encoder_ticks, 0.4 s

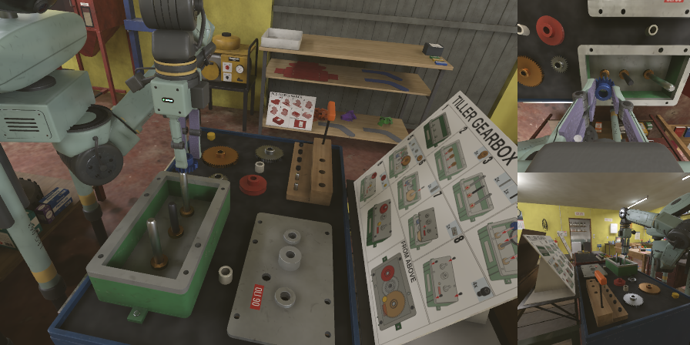R joints -42 123 48 112 41 109 103, 474 -158 170, 0 0 -100, -24 -97 0, 26. Torso joints 600. Base. Camera 558 -651 480, 9 81 -58, 100 -7 6
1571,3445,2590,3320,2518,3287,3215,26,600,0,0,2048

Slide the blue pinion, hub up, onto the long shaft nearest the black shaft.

1570,3445,2583,3328,2508,3284,3204,0,600,0,0,2048
